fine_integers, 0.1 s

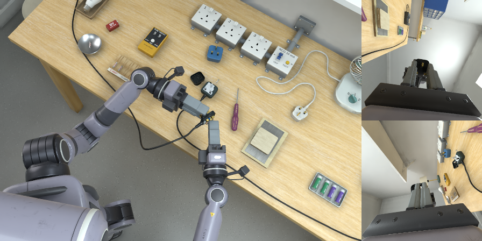R 499 287 208, 20 98 0, -3 1 -100, 5. L 476 329 221, 74 -68 -3, 2 -1 100, 27. Camera 292 -45 1248, 10 33 -94, 98 -21 4
49907,28685,20790,-15575,1824,-1281,501,47620,32931,22119,14943,6604,6382,2737

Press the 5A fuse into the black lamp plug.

49665,28689,20888,-15564,1720,-1208,0,47728,32494,22160,14903,6554,6293,99
